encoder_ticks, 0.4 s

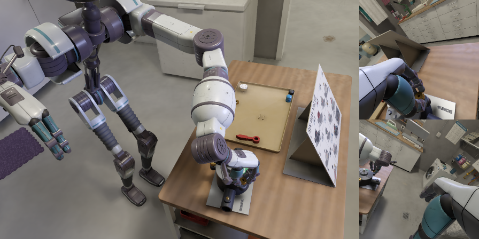R joints 103 94 -42 126 -88 87 -146, 496 -455 1293, 0 0 -100, 100 0 0, 119, tips 21 -14 152, 30 130 154, 6 130 155. L joints 111 3 -99 62 61 -102 124, 861 -64 932, -1 0 -100, -42 -91 1, 16, tips 21 -39 153, 34 -75 154, 9 -76 154. Torso joints 465. Base. Camera 1124 -569 1795, -52 49 -69, 76 64 -12
3222,3120,1567,3487,1047,3043,382,119,21,-14,152,30,130,154,6,130,155,3310,2077,920,2751,2745,892,3456,16,21,-39,153,34,-75,154,9,-76,154,465,0,0,2048

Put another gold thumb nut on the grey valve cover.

3222,3119,1567,3486,1047,3044,383,119,21,-14,152,30,130,154,6,130,155,3301,2075,918,2747,2738,899,3458,2,22,-51,150,33,-70,153,8,-71,152,465,0,0,2048
